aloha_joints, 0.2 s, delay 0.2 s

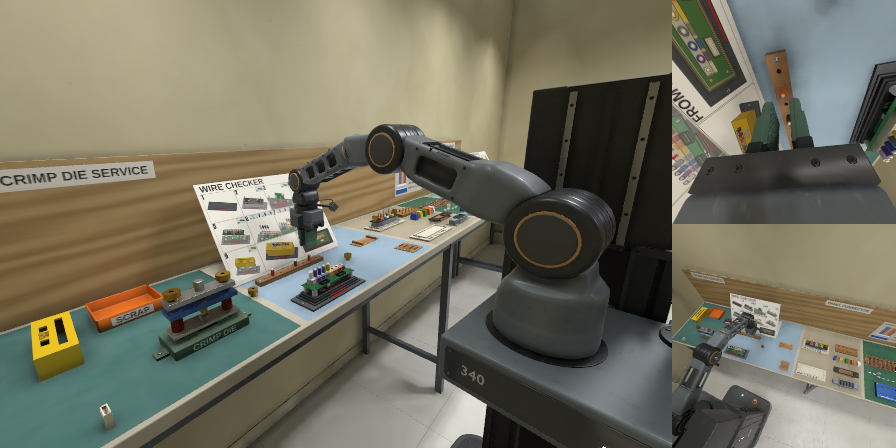R joints 90 62 49 0 69 84, 64 -620 75, 0 0 -100, -12 99 0, 17. Torso joints 467. Base. Camera 572 111 366, -63 -74 -26, -75 65 -3
[1.564, 1.076, 0.856, -0.003, 1.207, 1.459, 0.18, 0.467, 0.000, 0.000, 0.000]

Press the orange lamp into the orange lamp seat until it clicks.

[1.587, 1.142, 0.829, -0.002, 1.169, 1.436, 0.18, 0.467, 0.000, 0.000, 0.000]
